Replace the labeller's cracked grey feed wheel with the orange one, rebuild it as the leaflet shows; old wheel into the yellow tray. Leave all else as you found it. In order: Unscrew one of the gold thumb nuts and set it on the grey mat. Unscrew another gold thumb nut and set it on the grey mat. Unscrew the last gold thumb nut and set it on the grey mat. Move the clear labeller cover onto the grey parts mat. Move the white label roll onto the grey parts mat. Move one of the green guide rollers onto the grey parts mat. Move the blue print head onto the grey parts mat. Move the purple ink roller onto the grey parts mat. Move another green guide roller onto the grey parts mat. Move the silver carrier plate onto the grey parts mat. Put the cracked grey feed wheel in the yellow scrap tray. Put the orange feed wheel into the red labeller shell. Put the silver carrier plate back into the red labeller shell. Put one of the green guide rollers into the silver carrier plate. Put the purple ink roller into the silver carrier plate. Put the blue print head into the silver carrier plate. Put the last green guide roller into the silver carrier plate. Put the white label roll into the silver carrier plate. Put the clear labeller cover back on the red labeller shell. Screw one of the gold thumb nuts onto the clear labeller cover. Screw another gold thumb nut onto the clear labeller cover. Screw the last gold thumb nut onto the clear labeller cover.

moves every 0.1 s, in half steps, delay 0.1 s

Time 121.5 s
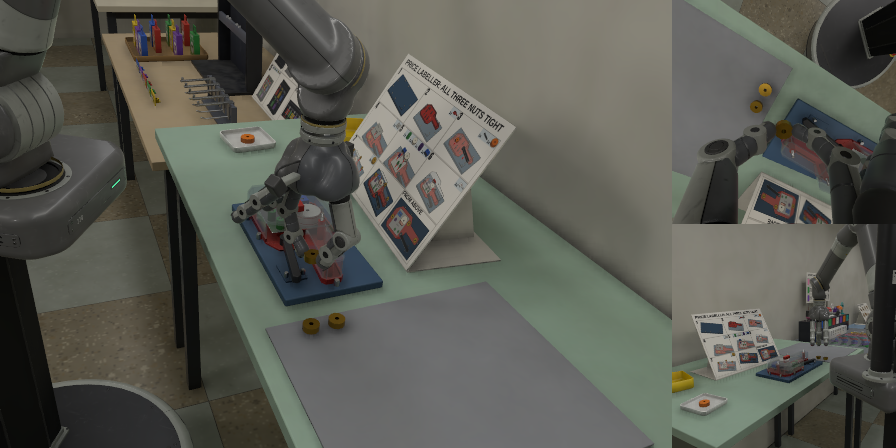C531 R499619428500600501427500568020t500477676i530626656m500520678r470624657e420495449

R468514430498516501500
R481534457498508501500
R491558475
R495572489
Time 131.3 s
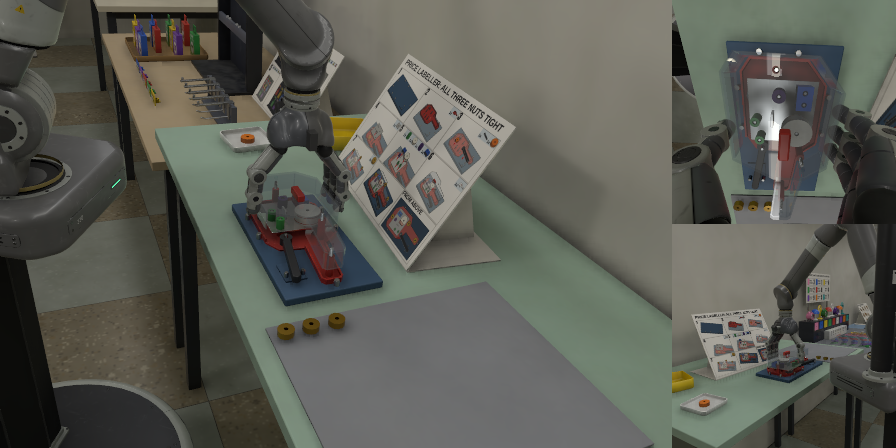C531 R493628489500600500592500539128t500421676i530572678m500572678r470572678e420495469

R499482498
R499478498
R500478500
R500476500
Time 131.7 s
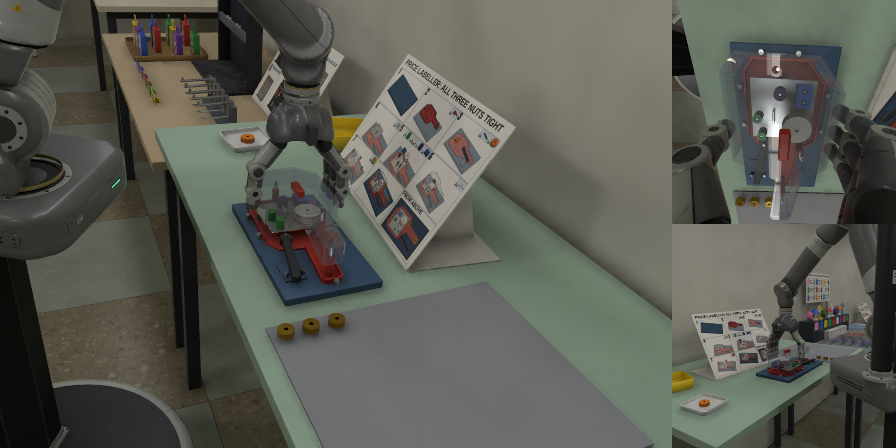C531 R493624489500600500592500539128t500421676i530572678m500572678r470572678e417494468

R501474497
R504468488
R507466474
R514476455
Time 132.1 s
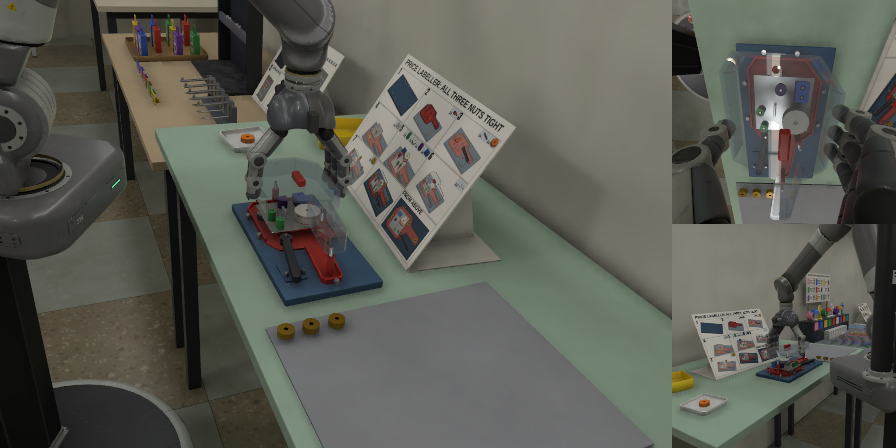C531 R494618487501600500592500539128t500421676i530572678m500572678r470572678e414493466

R519490437
R525498414
R531500394
R535500382
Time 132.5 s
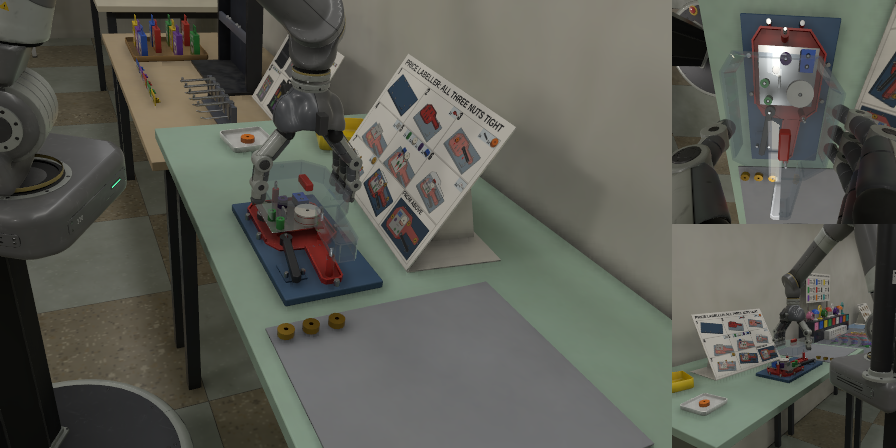C531 R498616471500600500592500539128t500421676i530572678m500572678r470572678e416493463

R535500379
R535500382
R534500380498500501500
R535498379
